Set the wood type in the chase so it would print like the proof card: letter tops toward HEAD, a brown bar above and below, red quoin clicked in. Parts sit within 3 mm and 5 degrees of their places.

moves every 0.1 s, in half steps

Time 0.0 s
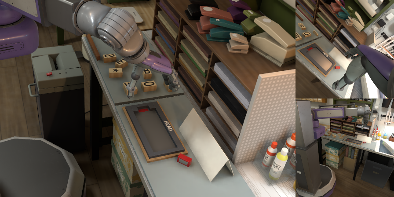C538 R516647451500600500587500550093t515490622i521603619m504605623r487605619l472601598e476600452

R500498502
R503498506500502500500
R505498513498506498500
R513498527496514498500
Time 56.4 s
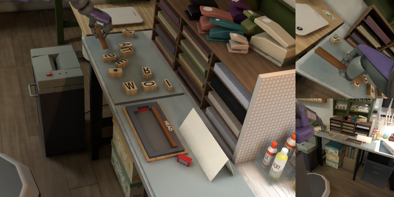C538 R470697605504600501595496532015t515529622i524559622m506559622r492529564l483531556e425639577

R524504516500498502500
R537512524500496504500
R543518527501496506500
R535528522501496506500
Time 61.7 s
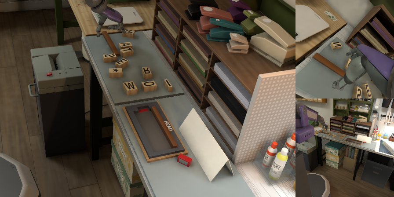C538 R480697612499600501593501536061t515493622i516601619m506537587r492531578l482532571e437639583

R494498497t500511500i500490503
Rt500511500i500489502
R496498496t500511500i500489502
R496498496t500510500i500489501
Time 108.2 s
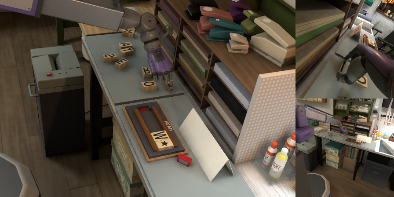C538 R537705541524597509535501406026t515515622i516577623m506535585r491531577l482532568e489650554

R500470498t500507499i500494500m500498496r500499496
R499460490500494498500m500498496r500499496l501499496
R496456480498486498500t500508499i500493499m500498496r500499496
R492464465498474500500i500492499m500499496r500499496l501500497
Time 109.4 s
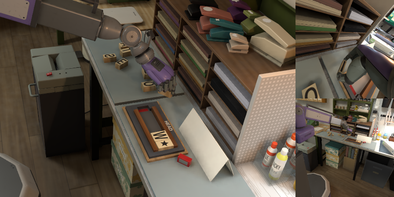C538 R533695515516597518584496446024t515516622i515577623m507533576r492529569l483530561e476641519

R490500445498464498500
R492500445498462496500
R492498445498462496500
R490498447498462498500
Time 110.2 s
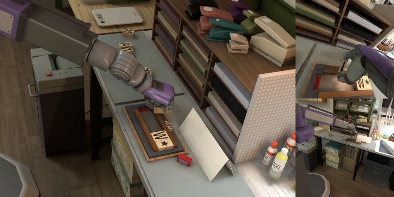C538 R529695491509597523600491501024t515516622i515577623m507533575r492529569l483530561e473642483

R492500447498462496500
R490500447500462498500
R490502447500464498500
R493504454500472498500
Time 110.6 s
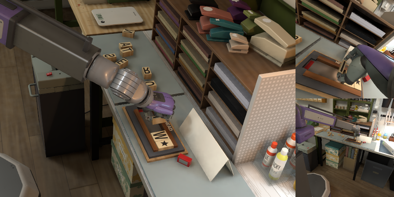C538 R527696479505597524596489527024t515516622i515577623m507533575r492529569l483530561e476644466

R494506464500480498500
R496504478500488500500
R497504490
hold
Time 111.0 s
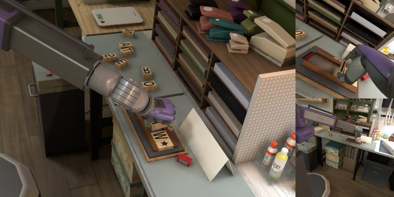C538 R527697475503597524593488534024t515516622i515577623m507533575r492529569l483530561e478645459

hold
hold
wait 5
R496506502
R494516503500500498500
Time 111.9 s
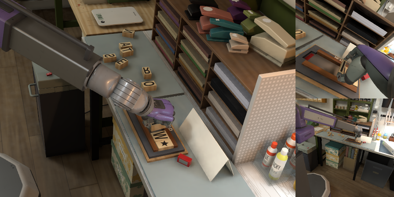C538 R526698476503597524593488534024t515516622i515577623m507533575r492529569l483530561e478646459

R496514502
R498506500
R496502500
R494500499
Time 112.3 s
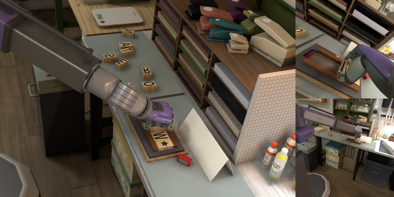C538 R526700476504597524593488534024t515516622i515577623m507533575r492529569l483530561e477648459

R496502500497500506500
R502504502495500513500
R506506499494500515500
R506504497496500515500t501506500
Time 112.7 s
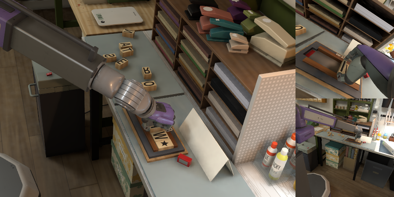C538 R526701475495598521594497534023t515516622i515577623m507533575r492529569l483530561e480647460

R504502498499500510500
R504504498502500504500
hold
hold
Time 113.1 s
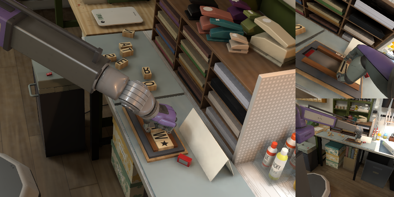C538 R527702475492597522594500534024t515516622i515577623m507533575r492529569l483530561e483647459

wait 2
Rt500506499i500495500
R498500500t500502500i500498500r500500499l500501500
Rt500499500i500501500r500500499l500500499
R500500500r499500500l500500501
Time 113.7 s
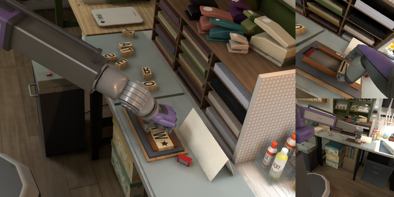C538 R527702475492597522594500534025t515515622i515578623m507533575r492529569l483531561e483647459

Rt500499500i500501500r500500501l500500501
R498496500t500499500i500501500r500500501
R498484500t500497500i500503500
R499474506500502500500t500494500i500507500m500501503r500501502l500500502
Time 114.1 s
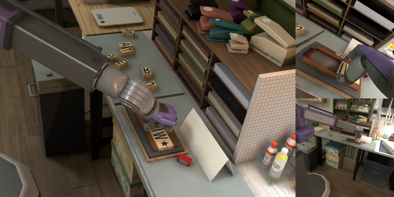C538 R527700475492597522594500534029t515513622i515581623m507533576r492529570l483531562e483646459

R493468529500504500500t500496500i500505500r500501503l500501506
R488468554498506500500t500499500m500501503
R484478578496508498500m500503508r499501503l500501506
R482490596496510498500m500503508r499501503
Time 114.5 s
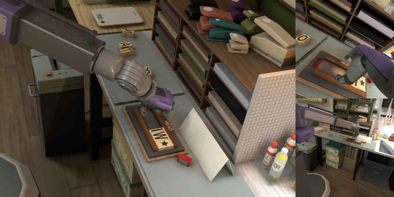C538 R524695488494598520596500529034t516511622i515585623m507535582r492530575l482531567e479641470

R479496603496510498500m500501503r499501503
R479496605496510498500m500501503r500501502l500501502
R479498603496510498500i500499500l500501502
R479498603498510498500
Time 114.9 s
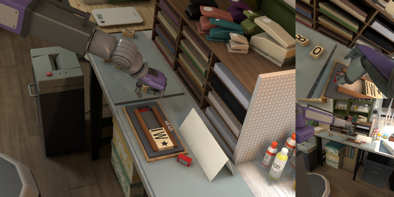C538 R520695511496598517598500522034t516511622i515584623m507536586r491532578l482532570e473639493

R479498601498510498500
R479500603496510498500
R481500601496510498500
R479498603496512500500
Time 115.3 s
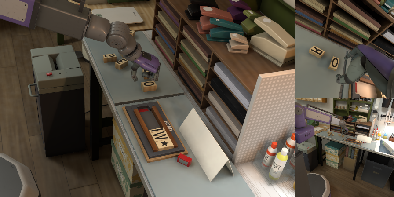C538 R516695533498599514599500514034t516511622i515583623m507536587r491532578l482532570e466639515

R479498603496512500500
R479498603496510498500
R481498603498510498500
R481498601498510500500
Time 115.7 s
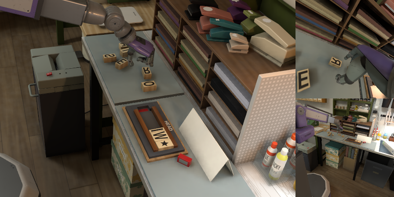C538 R512695556500599511600500505034t516511622i515583623m507536587r491532578l482532570e461639537

R481498601496510500500
R481498601496510500500
R481498601498512500500
R479498603498512500500
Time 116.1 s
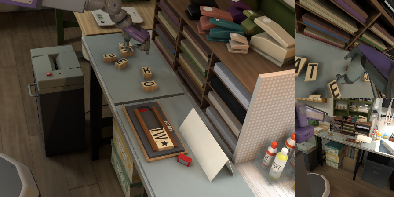C538 R508695579500600508600500497034t516511622i515583623m507536587r491532578l482532570e458638559

R479500601496510500500
R481500601496510500500
R481498603496510500500
R481498601496510500500
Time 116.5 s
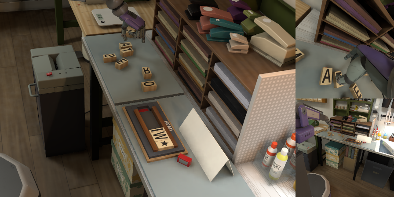C538 R504695601501600504599500489034t516511622i515583623m507536587r491532578l482532570e455639582

R481498601498510500500
R481500601498510500500
R481502601496510500500
R481504599496510500500
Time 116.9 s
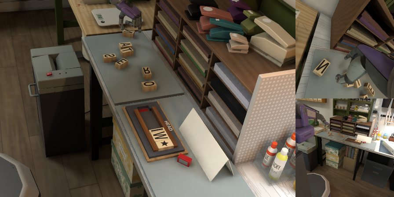C538 R500696624501600501598499481034t516511622i515583623m507536587r491532578l482532570e453639605

R485508580498508500500
R488510558498506502500
R493508531
R497504510
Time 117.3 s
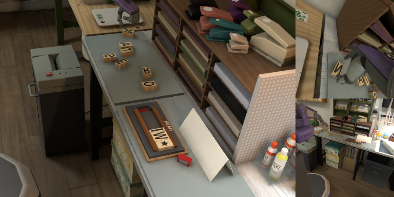C538 R498698635500600499597500477034t516511622i515583623m507536587r491532578l482532570e453642620

hold
hold
hold
R500498498
R500500498
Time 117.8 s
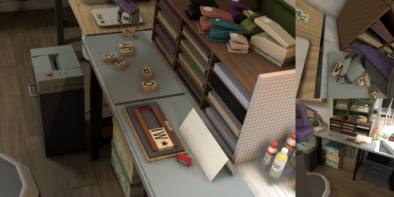C538 R498698635500600500597500478034t516511622i515583623m507536587r491532578l482532570e453642620

R498512496
R497522494502502500500
R500526496
R500524498
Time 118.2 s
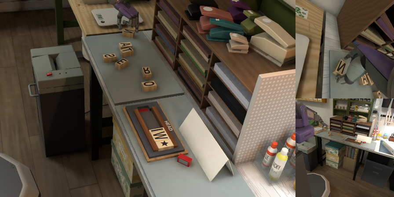C538 R497704635500600500597500477034t516511622i515583623m507536587r491532578l482532570e452646620

R500516498
R500508498
hold
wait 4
R500496496
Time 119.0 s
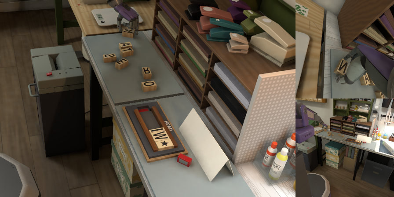C538 R497706635500600500597500477034t516511622i515583623m507536587r491532578l482532570e453648620

hold
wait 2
Rt500503499i500495500
Rt500505499i500494500
Ri500494500
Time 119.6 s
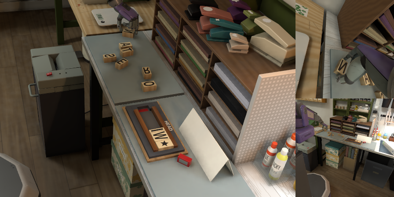C538 R497705635500600500597500477030t516513622i515580623m507536587r491532578l482532570e453648620

Ri499494500
hold
Ri500496500r500499499
Rt500504500i501495500m500498496r500499496l501499497
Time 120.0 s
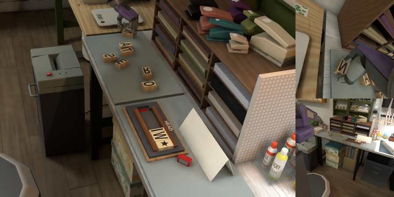C538 R497705635500600500597500477027t516514622i515577623m507536587r491532578l482532570e453648620

Rl502499496
R500492498t500507499i501493499m500498496r500499496
R500478498t500508499i501492499m500498496r500499496l502499496
R501462488500498500500m500498496r500499496
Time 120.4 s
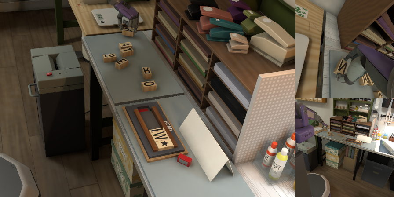C538 R497703635500600500597500477025t515515622i515576623m507534581r492530573l483531565e453646620

R503448470500496498500m500499496r500499496l501500497
R508452443500494498500t500507499m500500497r500499496
R515472414500490498500
R519488395500488498500m500500497r500500497l501500499
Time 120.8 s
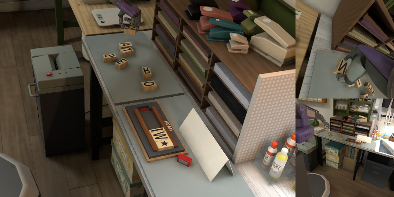C538 R500695620501600500599499483024t515515622i515576623m507533578r492529570l483531562e453639608

R518494389498488498500
R518496389498490498500
R518498391500490496500
R518498389498488496500
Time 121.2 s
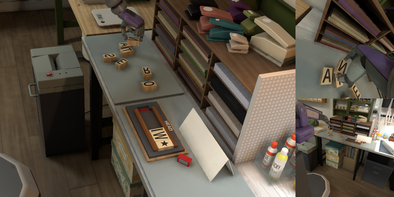C538 R504695597503600499600497492024t515515622i515576623m507533576r492529569l483531561e454639585

R518498391498488498500
R518498391500490498500
R518498391500490496500
R518498389498488496500
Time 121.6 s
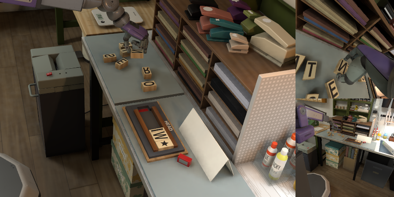C538 R508695573505600499600495500024t515515622i515576623m507533576r492529569l483531561e456639562

R518500391498488496500
R518500391500488496500
R518498391500488498500
R518496391498490498500
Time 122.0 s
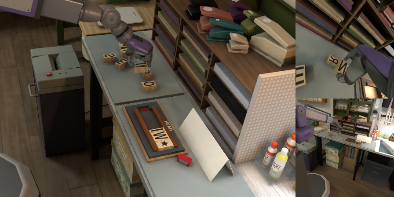C538 R512695549507600499599493510024t515515622i515576623m507533576r492529569l483531561e458639540

R519498393498490496500
R518498391498488496500
R517498394498488498500
R518498391500488498500
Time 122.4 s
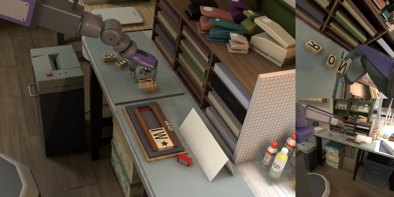C538 R517695525509600499598491518024t515515622i515576623m507533576r492529569l483531561e461639519

R519500393500488496500
R518500391498488496500
R517500394498488498500
R518500391500490498500
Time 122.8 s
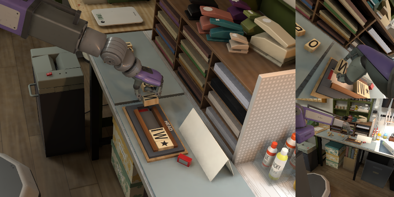C538 R521695502511599500596489527024t515515622i515576623m507533576r492529569l483531561e465640497

R518500391500490496500
R516502404498490496500t501507499i500493500r500500498
R512506422498492498500
R509506451
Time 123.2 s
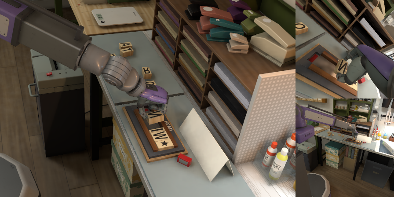C538 R524696482513599500594488533024t516515622i515576623m507533575r492529569l483531561e469642477

R503504475500498500500
R501502492
hold
hold
hold
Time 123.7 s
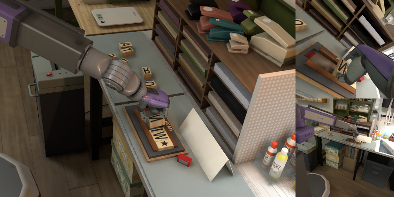C538 R525697481513599501593488534024t516515622i515576623m507533575r492529569l483531561e470643474

hold
R498498502
R498500504
R498500502
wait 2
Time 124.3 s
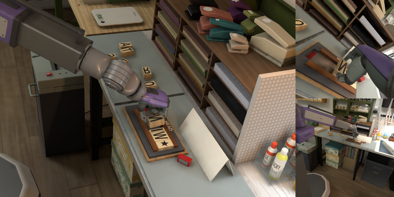C538 R525697481513599500593488534024t516515622i515576623m507533575r492529569l483531561e470643475

R498506500500498500500
R496514502
R498512502500498500500
R498508500
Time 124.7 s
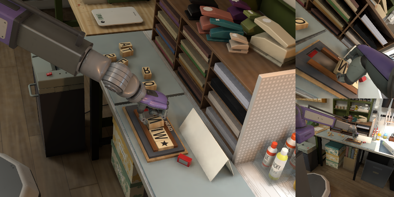C538 R524699481513599501593488535024t516515622i515576623m507533575r492529569l483531561e470645475

R496504498
R494500499
R496502500499500506500
R502504502495500513500
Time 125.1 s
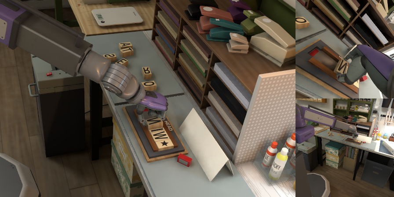C538 R524700481511599500593489535024t516515622i515576623m507533575r492529569l483531561e470645474

R506506499494500515500
R506504497496500515500
R506504497499500510500
R504504498502500504500
